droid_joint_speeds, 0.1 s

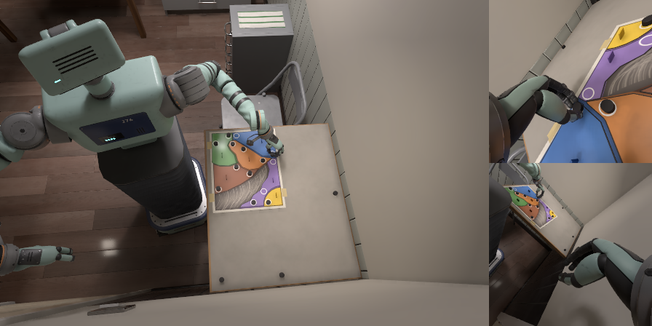R joints 65 77 -34 113 141 -90 6, 401 -198 359, 0 1 -100, 27 96 1, 15, tips 13 25 105, 18 53 105, 3 54 105. L joints -44 22 30 128 41 -69 59, 161 519 20, 9 -5 -99, -61 -80 -2, 14, tips 13 -25 105, 20 -53 105, 5 -51 105. Torso joints 329. Base. Camera 572 207 1137, -33 15 -93, 30 95 4

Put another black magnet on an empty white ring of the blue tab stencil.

[0.00, 0.00, 0.00, 0.00, 0.00, 0.00, 0.00, 0.81, 0.000, 0.000, 0.000, 0.000, 0.000, 0.000, 0.000, 0.000, 0.000, 0.02, -0.03, -0.03, -0.03, -0.05, 0.03, -0.02, 0.86, -0.004, 0.014, 0.007, -0.004, -0.012, -0.002, 0.000, 0.000, 0.000, 0.000, 0.000, 0.000, 0.00]
